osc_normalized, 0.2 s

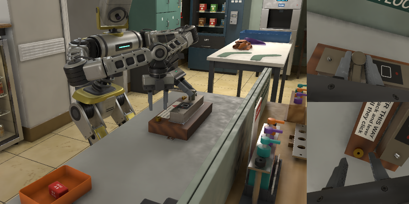R 476 -217 104, 1 0 -100, 70 72 1, 44. L 512 -29 119, 80 15 -59, 19 -98 0, 27. Base. Camera 1082 -1039 493, -57 75 -34, 79 61 0

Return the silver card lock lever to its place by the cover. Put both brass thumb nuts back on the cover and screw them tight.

[0.000, 0.000, 0.000, 0.000, 0.000, 0.000, 0.20, -0.003, -0.002, -0.009, 0.000, 0.000, 0.000, 1.00, 0.000, 0.000, 0.000]
